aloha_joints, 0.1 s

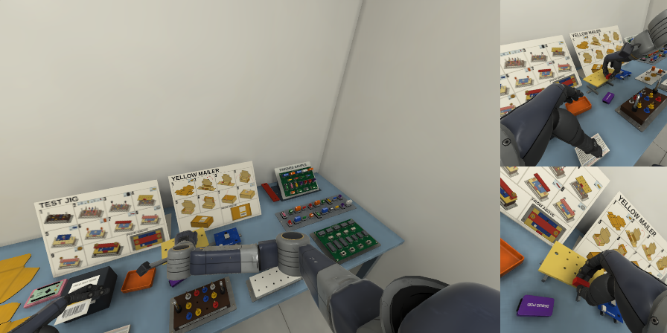R joints 1 55 -82 75 6 -74 79, 558 73 93, 20 0 -98, 98 1 20, 6, tips 13 37 123, 24 58 125, 7 59 125, -10 43 56, -22 42 51. L joints 100 38 -77 95 89 -77 -27, 412 304 147, 0 -56 -83, -94 29 -19, 96, tips 15 12 123, 21 -106 124, 4 -106 125, -13 -107 122, -28 -104 102. Torso joints 650. Base. Camera 118 -29 714, 80 -30 -53, -35 -94 0
[1.748, 0.666, -1.336, 1.654, 1.562, -1.345, -0.471, 1.00, 0.015, 0.012, 0.123, 0.021, -0.106, 0.124, 0.004, -0.106, 0.125, -0.013, -0.107, 0.122, -0.028, -0.104, 0.102, 0.021, 0.954, -1.426, 1.301, 0.112, -1.293, 1.380, 0.07, 0.013, 0.037, 0.123, 0.024, 0.058, 0.125, 0.007, 0.059, 0.125, -0.010, 0.043, 0.056, -0.022, 0.042, 0.051, 0.650, 0.000, 0.000, 0.000]

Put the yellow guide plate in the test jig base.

[1.749, 0.665, -1.337, 1.656, 1.561, -1.345, -0.471, 1.00, 0.015, 0.012, 0.123, 0.021, -0.106, 0.124, 0.004, -0.106, 0.125, -0.013, -0.107, 0.122, -0.028, -0.104, 0.102, 0.150, 0.946, -1.464, 1.532, 0.122, -1.372, 1.307, 0.00, 0.016, 0.060, 0.113, 0.022, 0.047, 0.121, 0.005, 0.045, 0.118, -0.010, 0.043, 0.056, -0.021, 0.041, 0.052, 0.651, 0.000, 0.000, 0.000]
